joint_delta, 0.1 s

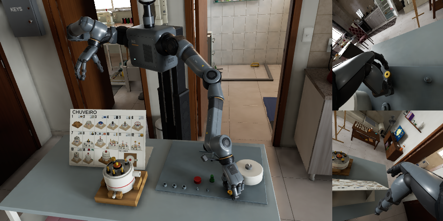R joints 93 48 -59 104 -111 94 -108, 505 24 1291, 0 0 -100, 100 0 0, 96, tips 17 -13 122, 29 106 123, 6 107 125, -18 107 121. L joints 5 65 -34 52 39 -31 76, 406 763 847, 0 0 -100, -41 -91 0, 16, tips 17 -24 108, 26 -69 109, 6 -44 75, -13 -40 66. Torso joints 805. Camera 1138 1142 1717, -63 -61 -48, -66 74 -8

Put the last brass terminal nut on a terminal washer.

R500499500499500500500500 L503497498494500502498494t500495500i499505500m500500500r500500499
